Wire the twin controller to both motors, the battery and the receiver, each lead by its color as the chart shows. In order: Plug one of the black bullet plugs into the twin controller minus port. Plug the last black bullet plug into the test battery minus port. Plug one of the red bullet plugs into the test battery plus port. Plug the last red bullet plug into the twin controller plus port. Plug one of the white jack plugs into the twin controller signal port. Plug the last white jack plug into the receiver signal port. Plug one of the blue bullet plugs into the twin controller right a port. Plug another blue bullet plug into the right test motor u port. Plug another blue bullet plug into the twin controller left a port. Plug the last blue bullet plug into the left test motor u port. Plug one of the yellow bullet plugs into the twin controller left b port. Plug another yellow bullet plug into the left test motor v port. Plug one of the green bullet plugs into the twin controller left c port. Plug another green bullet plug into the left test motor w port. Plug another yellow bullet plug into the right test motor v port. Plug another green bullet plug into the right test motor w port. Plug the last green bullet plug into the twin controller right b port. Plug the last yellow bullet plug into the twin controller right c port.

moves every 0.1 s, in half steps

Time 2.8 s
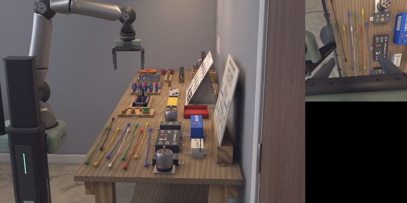C515 R473591713500600500600500490110e384523723

hold
hold
E490499
E464498
E432496
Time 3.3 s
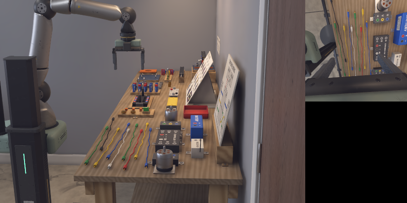C515 R473591713500600500600500490110e384523723

E405494
E394493
E403493
E431495
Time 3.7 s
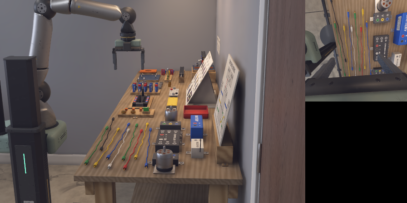C515 R473591713500600500600500490110e384523723

hold
hold
hold
hold
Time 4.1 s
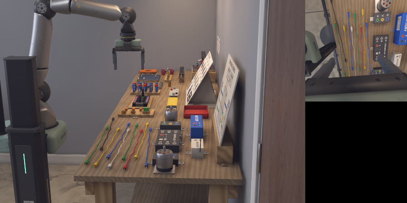C515 R473591713500600500600500490110e384523723

hold
hold
R498502496498500500460
R485508480490500500460
R471518461478498501460
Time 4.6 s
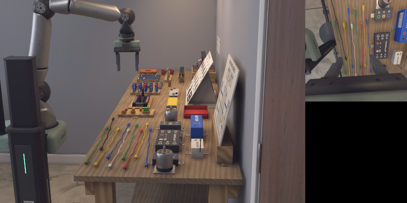C515 R471592710500600494600500490064e383522723

R456526443468498503460
R448532432462498503471
R440536420454496503500
R433540412450496503500
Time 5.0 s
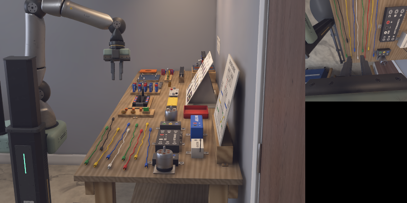C515 R459600694498593464600499493021e374521721

R437538416452496503500
R444534424458496503500
R452528437464498503500
R460524447468498503500
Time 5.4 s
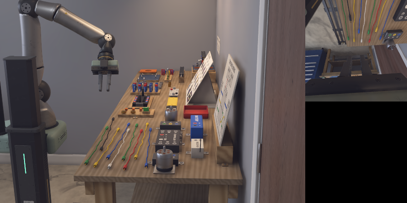C515 R447607678498578438600500496021e368521719

R469518459474498501500
R475514469482500501500
R487508482
hold
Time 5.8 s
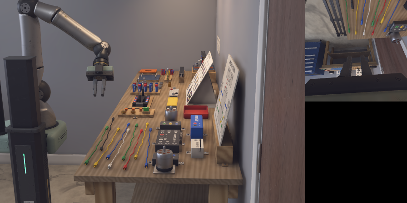C515 R443610673498571430600499496021e367521719

R500500500498500500500
hold
hold
hold
R500506500
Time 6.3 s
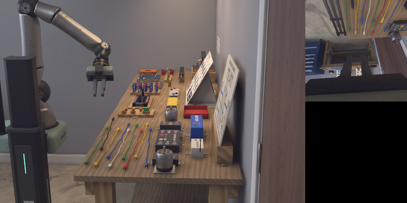C515 R443610673498571429600499496021e368521719

R500516500e500516502
R500526500e496530502
R498534500e496538500
R500544500e502540500
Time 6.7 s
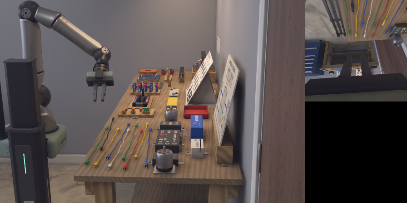C515 R443617673498571429600499496021e368527719

R502552500e506542500
R500548500e504542500
R498542500e500540500
R500540500e500540500
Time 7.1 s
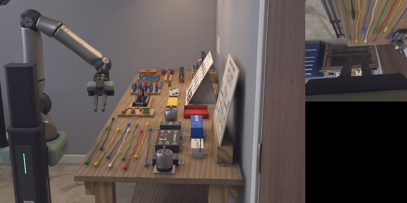C515 R443627673498571429600499496021e369536719

R500540500e500540500
R500540500e500540500
R500538500e498540500
R500540500e498540500
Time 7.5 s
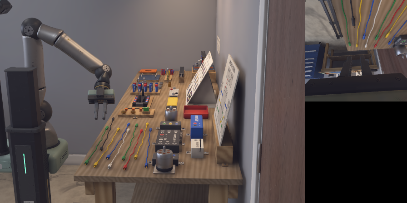C515 R443636673498571429600499496021e369545719

R500540500e500540500
R500540500e500540500
R500540500e500540500
R500538500e498540500
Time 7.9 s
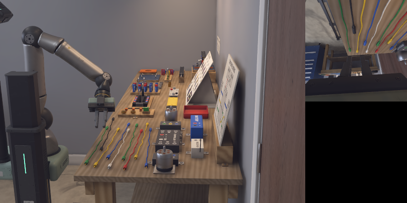C515 R443645673498571429600499496021e369554719

R500538500e498540500
R500540500e500540500
R500540500e500540500
R500540500e498540500
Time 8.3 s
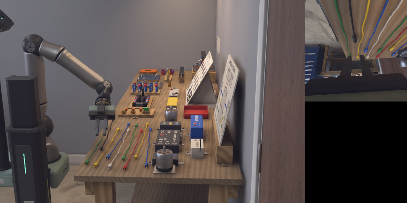C515 R443654673498571429600499496021e369563719

R500534500e494540498
R500524500e492536498
R500512500e494520500
hold
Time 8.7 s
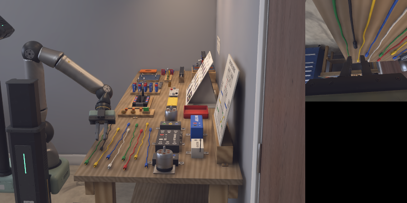C515 R443658673498571429600499496021e367570719

hold
hold
hold
R500516500500498502497
R500530500
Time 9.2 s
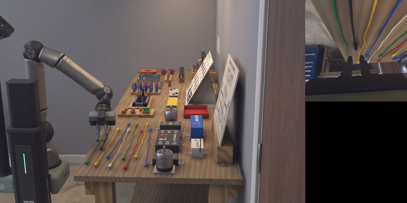C515 R443661673498571429600500497018e368570720

R500536500502500500500
R500534500
R500528500500500500500
R500522500
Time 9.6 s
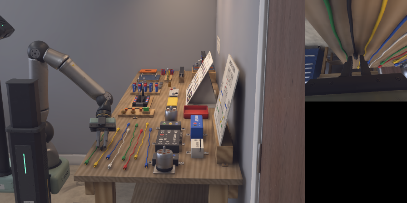C515 R443668673498571430600500497018e373570720

R500512500
hold
hold
R500500500500500500482
hold
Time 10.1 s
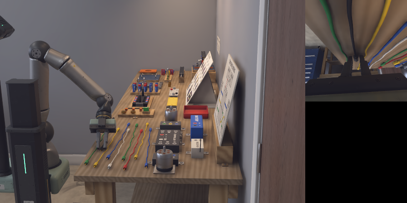C515 R443668673498571430600500497018e374570721

hold
hold
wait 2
R502480500506506494500
R504458500512512488500
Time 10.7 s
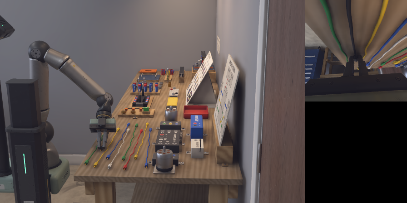C515 R444667673498572431600498495010e373570720

R506444500517520479500
R516436504523526473500
R530436509527528469500
R544442513529530467500
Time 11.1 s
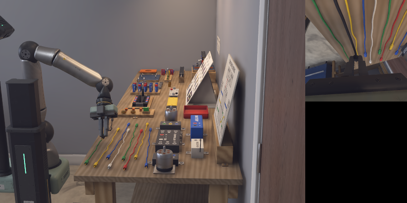C515 R447653674501583444595482475010e364570718

R559458518529532467500
R567474522529532467500
R571484524529532467500
R569490524529532467500
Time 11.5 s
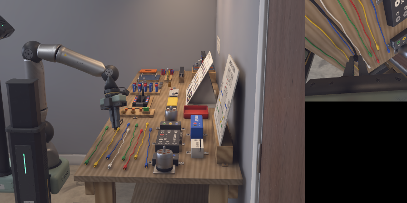C515 R461646679512592463579469448010e369570719

R569494524529532465500
R569494524529532465500
R567494522529530467500
R567494522529530467500
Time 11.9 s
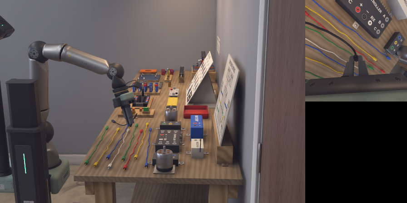C515 R477645684528594479554466423010e375570719

R565494522529532465500
R565498520529532465500
R563500518529532465500
R564504514529532465500
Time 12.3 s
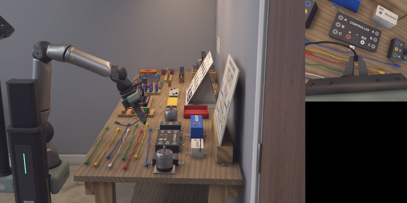C515 R491644688548587490525475406010e379571720

R564510508529530465500
R560516502527530467500
R548526497525526471500
R536534493521522475500
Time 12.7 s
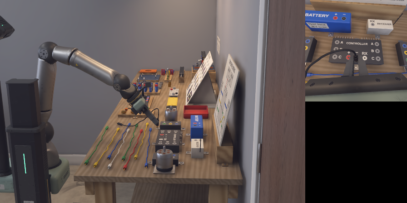C515 R504647689566575494499493400010e386572721

R520534493514516484500
R506530498506508492500
R502518500
R500506500
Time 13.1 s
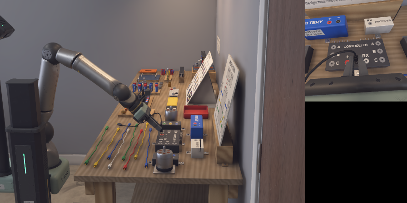C515 R507653688572570493490500400010e389573720

hold
hold
R500506500
R502512500
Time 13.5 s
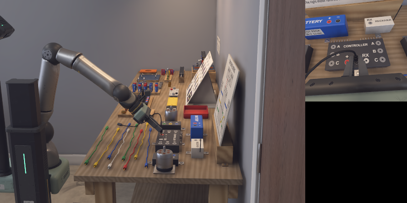C515 R507654688571570493491500400010e389573720

R502514500
R500514500
R498512500
R500512500
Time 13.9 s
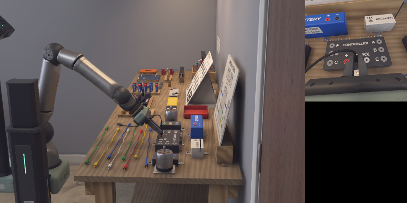C515 R507657688572569493491500400010e391573720

R498516500
R498522500500500504500
R498522500
R498526500
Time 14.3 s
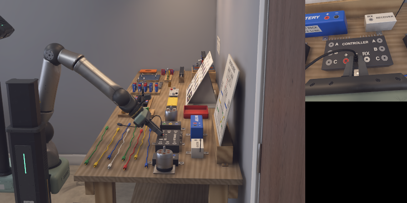C515 R507659688572569493491500400010e391573719

R498526500
R498516500
R498508500500500504500
R498498500500500502500
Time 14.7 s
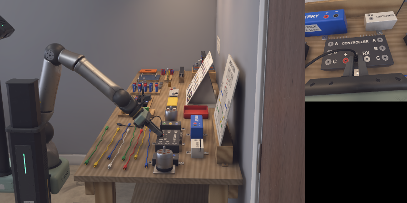C515 R508659688572569493491500400010e392573719

R498496500
hold
hold
hold
R498496500500500500511
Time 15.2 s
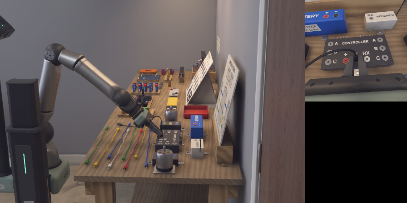C515 R508659688571570493491500400010e392573719

hold
hold
hold
R498498500
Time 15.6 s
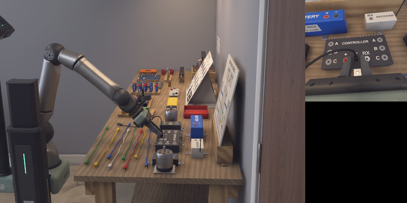C515 R507659688571570493491500400021e391573719

R484484504
R468470509500500502500
R462466515506504512500
R467472519513508522539
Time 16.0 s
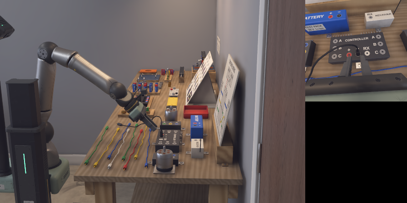C515 R501652691567574494489503401021e384571720

R463476531517512532500
R455478547519516541500
R454484563521520547500
R458492573523520549500
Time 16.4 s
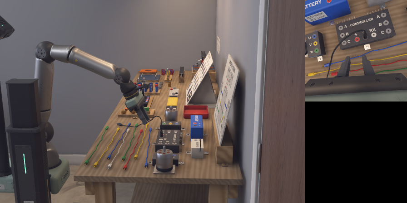C515 R491648702540591500474511404045e382571722

R462496579525518549500
R462496581525518549500
R462498581526518551500
R462498581526518551500
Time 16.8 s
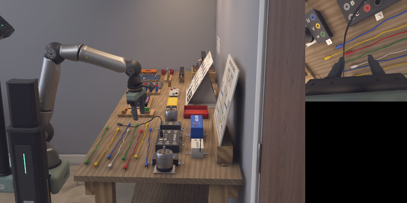C515 R482647719505599514455515412060e390573725

R462498581527520549500
R462496581527520549500
R462496581527518549500
R462498583527518549500
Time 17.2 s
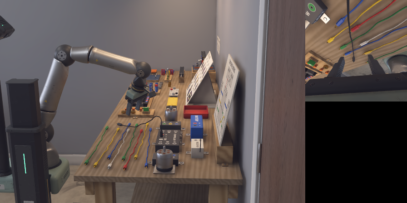C515 R474646736473590534437510423060e400576729

R464498577525518547500
R468498571523516543500
R472498561521512533500
R479502547515508522500
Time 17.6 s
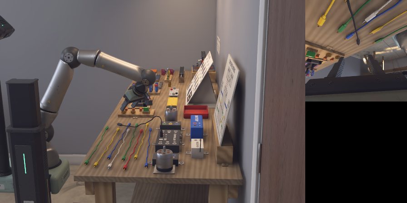C515 R467646750454573550428501431060e407579732

R487502528506504512500
R494500512
hold
R500500500502500500500
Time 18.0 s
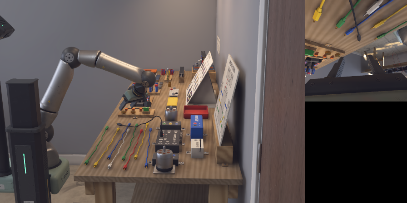C515 R465646753452571551427500432060e407579732

hold
R500500500500500500460
R494512502500500500460
R484532506500498500466
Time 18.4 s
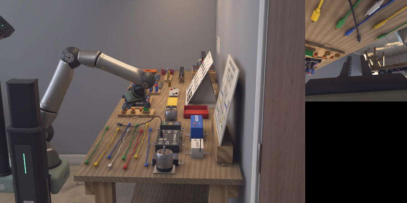C515 R464648753452571552427500432017e407579732

R476550513
R468562517500496500500
R468564515e498500498
R476560513500498498500
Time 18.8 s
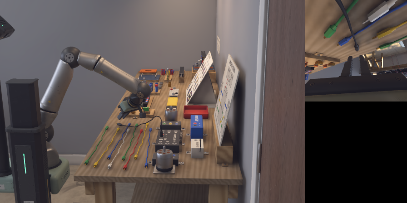C515 R458662757450571551429500430017e407579733

R486548506500498498500
R494538502
R498524500
hold
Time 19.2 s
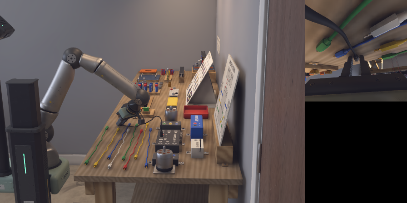C515 R457668757450571550429501429017e409580734

hold
R500502500500500500483
hold
hold
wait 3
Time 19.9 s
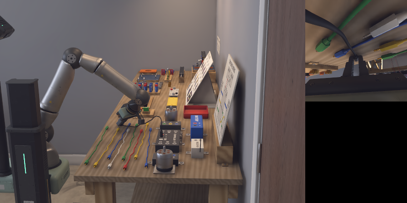C515 R457668757450571550429500429011e409580734

R502480502496500496500
R502456502494500490500
R500436500490498486500
R502424498485498482500
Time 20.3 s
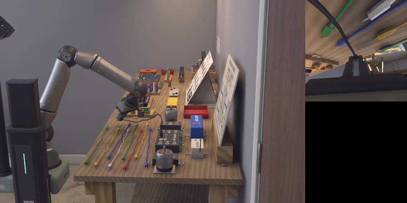C515 R457660757455576546430501429011e402577733

R512412492481498479500
R527408481479496475500
R559428462475496471500
R584454443473496469500
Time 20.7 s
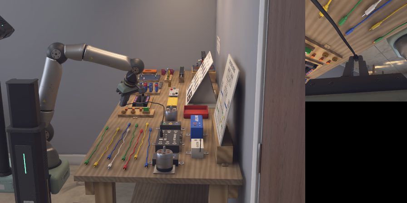C515 R464641752471590532432504427011e392574730

R600476435473496467500
R604488431471496465500
R608496429471496465500
R610498427471496463500
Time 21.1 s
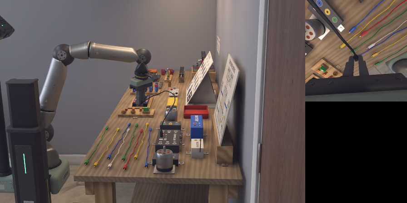C515 R487637738494599511435505424011e400576733

R608496427469496463500
R608494429469496463500
R610498429469494463500
R608500427469494461500
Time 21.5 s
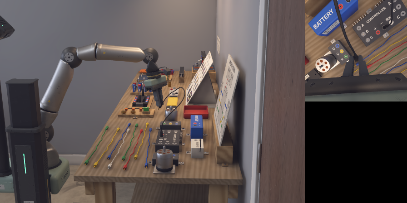C515 R511636722522597489439504421011e408580735

R608502427471496461500
R606504429471496463500
R596510435473496467500
R584514445475496471500
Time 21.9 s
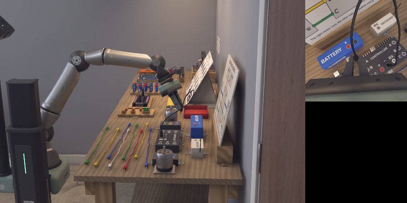C515 R533637707547583471443503418011e416585737

R567522456479496475500
R549530467483496480500
R529534479490498486500
R516532490
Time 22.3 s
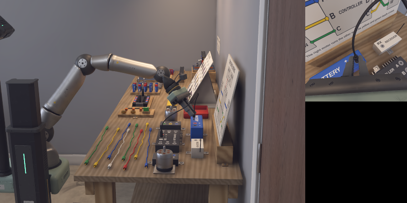C515 R545642699559571462445502417011e422589739

R504520496
hold
hold
hold
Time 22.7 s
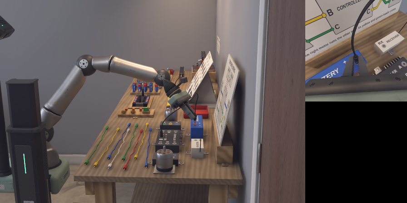C515 R545644699560571462445502417011e423590739

hold
R502506500498500500500
R502512500496500500500
R500514500
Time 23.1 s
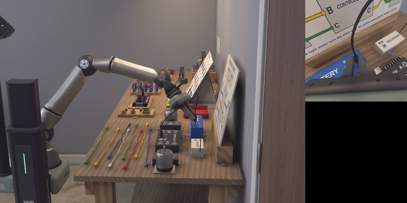C515 R546646699560570461445500416011e423590740

R500514500
R500514500
R500514500
R500518500
